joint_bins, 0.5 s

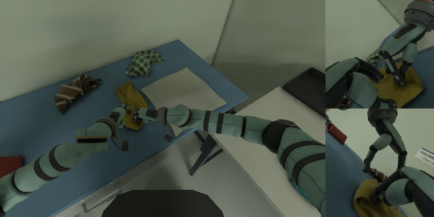R joints 55 29 -74 87 -49 7 99, 446 112 830, 15 60 -79, 19 77 62, 0, tips 11 49 99, 17 36 103, 4 32 101. L joints 19 43 -40 132 21 -81 77, 433 144 860, 33 -7 -94, -92 18 -33, 45, tips 13 -11 104, 17 -67 105, 4 -68 105. Torso joints 249. Base. Head 0 48. Camera 132 1 1364, 57 0 -82, 0 -100 0

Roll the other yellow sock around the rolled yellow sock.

128 128 128 128 128 128 128 0 128 128 128 128 128 128 128 128 128 120 125 120 114 104 148 128 143 128 128 128 128 128 128 128 128 128 128 128 128 128 128 128
